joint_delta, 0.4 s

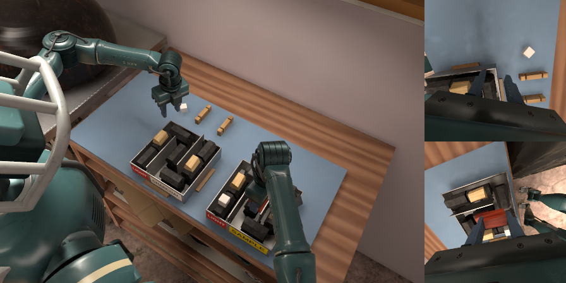R joints 84 46 -82 100 -93 95 -48, 471 -208 176, 0 0 -100, -98 -20 0, 45. L joints 87 42 -95 89 -94 89 -49, 504 236 126, -3 10 -99, 99 -10 -4, 41. Torso joints 456. Base. Camera 121 -409 944, 40 45 -80, 76 -65 1

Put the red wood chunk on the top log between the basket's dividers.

R533361476488517502618495 L482482504383505460295500 T494 B500500500
